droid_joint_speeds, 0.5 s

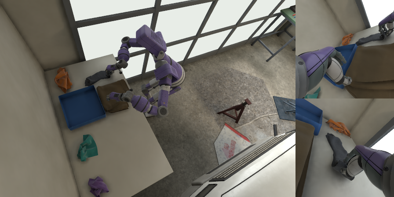R joints 92 35 -80 118 20 -98 92, 528 -96 39, 15 -5 -99, 94 -30 16, 5, tips 16 39 123, 21 59 125, 4 59 125, -13 55 122. L joints 75 72 -35 115 78 -59 6, 526 265 164, 15 -8 -99, -85 50 -17, 51, tips 15 -14 124, 21 -80 126, 4 -80 126, -12 -81 122. Torso joints 368. Base. Camera 562 938 1469, -22 -43 -87, -97 21 15

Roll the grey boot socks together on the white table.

[0.11, 0.07, 0.20, -0.11, 0.67, 0.09, -0.31, 1.00, 0.001, 0.002, 0.000, -0.001, -0.002, 0.000, 0.000, -0.002, 0.000, 0.000, 0.000, 0.000, 0.00, 0.00, 0.00, 0.00, 0.00, 0.00, 0.00, 0.46, 0.000, 0.000, 0.000, 0.000, 0.000, 0.000, 0.000, 0.000, 0.000, 0.000, 0.000, 0.000, 0.001, 0.000, 0.000, 0.000]
